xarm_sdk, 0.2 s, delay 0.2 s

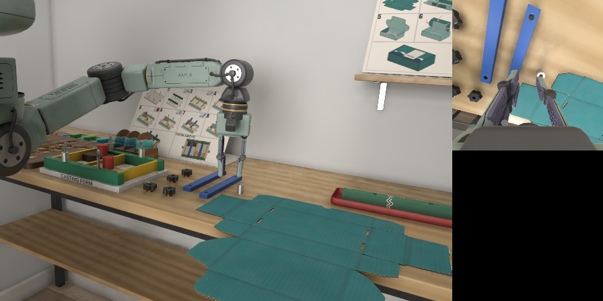R 642 -333 915, -1 1 -100, 33 -94 -1, 33. Base. Camera -207 -740 1173, 87 44 -22, 46 -89 6
arm.set_servo_cartesian([642.2, -333.0, 915.3, -179.4, 0.4, 19.5])
arm.set_gripper_position(233)
base.move(0.0, 0.0, 0.0)

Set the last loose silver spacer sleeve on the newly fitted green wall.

arm.set_servo_cartesian([653.3, -360.0, 906.3, -180.0, 0.1, 19.6])
base.move(0.0, 0.1, 0.0)
